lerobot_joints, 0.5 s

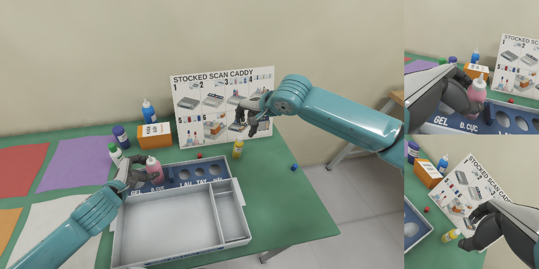R joints 65 38 -69 99 46 -66 40, 540 -143 203, 0 0 -100, 94 34 0, 54, tips 15 12 125, 22 82 125, 4 82 126. L joints -4 35 -31 123 -14 -49 111, 429 162 127, 46 -61 -64, -80 -61 0, 40, tips 15 -18 124, 21 -73 125, 4 -73 125. Torso joints 413. Base. Head 0 49. Camera 115 0 647, 66 0 -75, 0 -100 0
{"right_j1.pos": 64.6, "right_j2.pos": 38.5, "right_j3.pos": -68.7, "right_j4.pos": 99.5, "right_j5.pos": 45.8, "right_j6.pos": -66.1, "right_j7.pos": 39.6, "right_grip.pos": 57, "right_thumb_x.pos": 14.7, "right_thumb_y.pos": 12.2, "right_thumb_z.pos": 124.7, "right_index_x.pos": 21.6, "right_index_y.pos": 81.7, "right_index_z.pos": 125.4, "right_middle_x.pos": 4.1, "right_middle_y.pos": 81.7, "right_middle_z.pos": 125.8, "left_j1.pos": -3.8, "left_j2.pos": 35.5, "left_j3.pos": -30.9, "left_j4.pos": 123.0, "left_j5.pos": -13.5, "left_j6.pos": -49.0, "left_j7.pos": 110.6, "left_grip.pos": 42, "left_thumb_x.pos": 15.1, "left_thumb_y.pos": -17.5, "left_thumb_z.pos": 124.4, "left_index_x.pos": 21.2, "left_index_y.pos": -73.1, "left_index_z.pos": 125.2, "left_middle_x.pos": 4.1, "left_middle_y.pos": -72.7, "left_middle_z.pos": 125.3, "t1.pos": 412.8, "forward.pos": 0.0, "left.pos": 0.0, "turn_left.pos": 0.0, "pan.pos": 0.0, "tilt.pos": 48.8}

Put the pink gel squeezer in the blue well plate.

{"right_j1.pos": 64.6, "right_j2.pos": 38.5, "right_j3.pos": -68.7, "right_j4.pos": 99.5, "right_j5.pos": 45.8, "right_j6.pos": -66.1, "right_j7.pos": 39.6, "right_grip.pos": 57, "right_thumb_x.pos": 14.8, "right_thumb_y.pos": 12.6, "right_thumb_z.pos": 124.7, "right_index_x.pos": 21.6, "right_index_y.pos": 81.6, "right_index_z.pos": 125.4, "right_middle_x.pos": 4.1, "right_middle_y.pos": 81.2, "right_middle_z.pos": 125.8, "left_j1.pos": -3.8, "left_j2.pos": 35.4, "left_j3.pos": -31.8, "left_j4.pos": 120.7, "left_j5.pos": -15.4, "left_j6.pos": -46.9, "left_j7.pos": 112.4, "left_grip.pos": 27, "left_thumb_x.pos": 15.1, "left_thumb_y.pos": -34.5, "left_thumb_z.pos": 121.4, "left_index_x.pos": 21.2, "left_index_y.pos": -64.1, "left_index_z.pos": 123.2, "left_middle_x.pos": 4.3, "left_middle_y.pos": -65.5, "left_middle_z.pos": 123.4, "t1.pos": 412.7, "forward.pos": 0.0, "left.pos": 0.0, "turn_left.pos": 0.0, "pan.pos": -0.2, "tilt.pos": 48.7}
